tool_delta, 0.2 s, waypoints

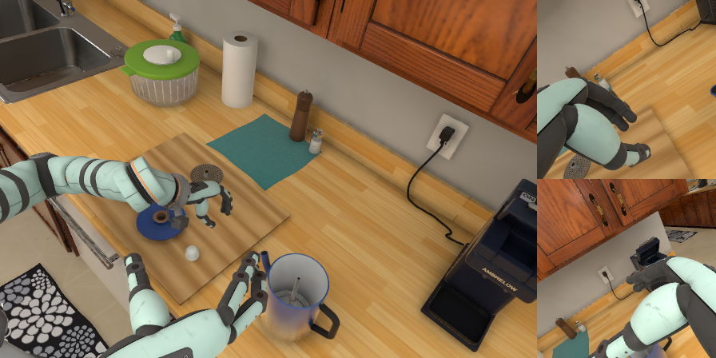R -31 291 179, -7 31 95, 100 3 6, 81, tips 13 -10 103, 18 89 104, 3 90 105. L -33 632 504, 32 95 -3, -63 19 -76, 26, tips 12 -20 105, 18 -59 105, 3 -59 105. Base. Camera 813, 8 71 70, 99 -11 0

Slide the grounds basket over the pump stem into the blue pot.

R500500500500500500500 L445505495503503485500t500500500i500500500m500500500 B500500500
